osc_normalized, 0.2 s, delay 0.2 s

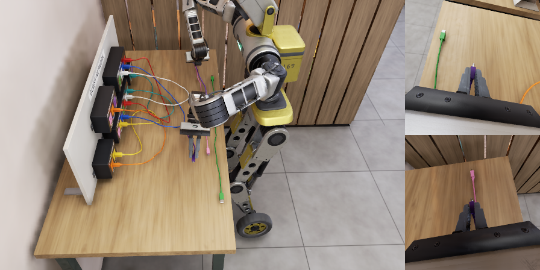R 253 -336 67, 4 -71 -70, -100 -6 0, 11. L 329 304 77, 16 69 -71, 98 -22 0, 11. Base. Camera 403 1137 1039, -9 -69 -72, -99 13 0

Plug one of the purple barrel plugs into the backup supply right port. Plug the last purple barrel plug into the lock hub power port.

[0.144, 0.021, -0.012, 0.002, 0.002, 0.219, 1.00, 0.108, -0.141, 0.072, 0.002, 0.001, -0.213, 1.00, 0.000, 0.000, 0.000]
